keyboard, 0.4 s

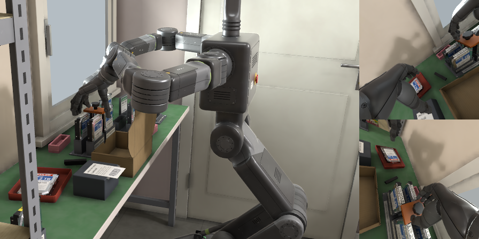R -310 507 1590, 0 100 0, -85 0 -53, 45, tips 15 16 125, 22 76 125, 4 76 125, -13 77 122, -27 79 110. L -269 460 1339, 0 100 0, 98 0 -22, 92, tips 15 7 124, 21 -100 125, 4 -101 125, -13 -101 121, -27 -97 106. Base. Camera 1452, 2 33 94, 100 -5 0

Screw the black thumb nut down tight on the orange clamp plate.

R> d1 w3 x1 L> x1
